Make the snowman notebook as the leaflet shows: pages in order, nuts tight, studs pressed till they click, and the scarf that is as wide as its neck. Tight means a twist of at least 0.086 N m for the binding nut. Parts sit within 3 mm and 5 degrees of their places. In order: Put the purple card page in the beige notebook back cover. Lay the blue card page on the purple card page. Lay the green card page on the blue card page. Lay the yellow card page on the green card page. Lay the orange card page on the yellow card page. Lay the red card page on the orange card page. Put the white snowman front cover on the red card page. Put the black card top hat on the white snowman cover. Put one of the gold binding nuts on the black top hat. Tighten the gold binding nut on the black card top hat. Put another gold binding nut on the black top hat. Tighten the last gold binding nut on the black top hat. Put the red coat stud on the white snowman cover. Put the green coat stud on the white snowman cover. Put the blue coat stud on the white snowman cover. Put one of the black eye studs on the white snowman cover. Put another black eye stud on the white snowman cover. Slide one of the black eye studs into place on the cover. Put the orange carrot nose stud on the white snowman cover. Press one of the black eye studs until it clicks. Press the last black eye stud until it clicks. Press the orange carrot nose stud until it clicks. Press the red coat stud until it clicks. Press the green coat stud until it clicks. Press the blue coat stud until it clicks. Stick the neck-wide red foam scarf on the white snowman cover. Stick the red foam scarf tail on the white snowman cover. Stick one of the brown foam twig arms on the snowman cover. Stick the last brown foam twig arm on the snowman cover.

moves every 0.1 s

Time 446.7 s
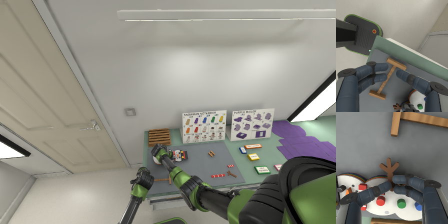C543 R498739353500600500405500470002t500490628i512509630m488510630e527654281 L460726314500600501455499589015t500517630i512485631m488484631e439662217

R499500500
R499501500
R499502499
R500503498
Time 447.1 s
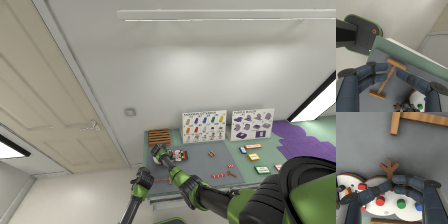C543 R497740354501600500405501470002t500490628i512509630m488510630e527653282 L460726314500600501455499589015t500517630i512485631m488484631e439662217

R501504498t500505497i500496498
hold
Rt500504498i500497499m500497499
Rt500501500i500499500m500499500
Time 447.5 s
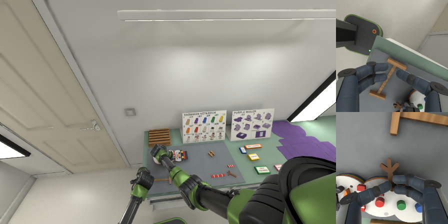C543 R497740354501600500405501469002t500491628i512510630m488510630e527653282 L460726314500600501455499589015t500517630i512485631m488484631e439662217

Rt500499500i500501500m500501500
Rt500497500i500502500m500502500
Rt500496501i500504500m500504500
Rt500495501i500504500m500504500
hold
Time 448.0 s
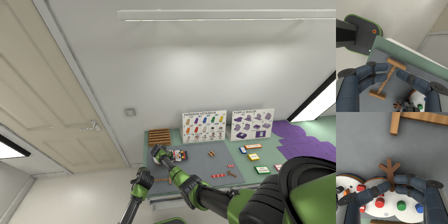C543 R497741354501600500405501470008t500488628i512513630m488513630e527653282 L460726314500600501455499589015t500517630i512485631m488484631e439662217

Rt500497501
Rt500499500
hold
Rt500500501i500501500
Rt500499501
Rm500501501
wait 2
R500497499
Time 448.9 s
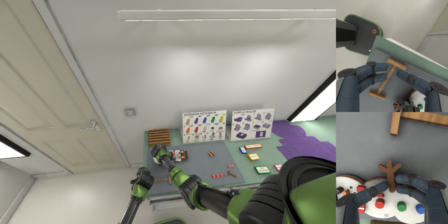C543 R497741353501600500405501470013t500484629i512515630m488515631e527653282 L460726314500600501455499589015t500517630i512485631m488484631e439662217

R501494499500501500500
R506486498500503500500
R514479497500507500500t500496500i500504500m500504499
R531476493500517500500m500504500
